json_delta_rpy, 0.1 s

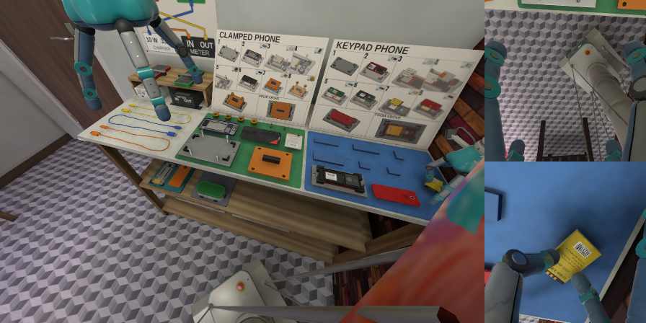R 63 -637 29, 0 0 -100, -98 -21 0, 20, tips 0 -16 123, 89 0 115, 0 17 123, -88 0 115. L 416 -47 302, 0 0 -100, 0 -100 0, 126, tips 0 73 123, 73 0 123, 0 -73 123, -73 0 123. Base. Camera 141 -40 417, 55 -33 -77, -52 -85 0

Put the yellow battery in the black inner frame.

{"right": {"position": {"x": 8.0, "y": 12.0, "z": 5.9}, "rotation": {"roll": 0.0, "pitch": 0.0, "yaw": 7.1}, "grip": 0.05}}
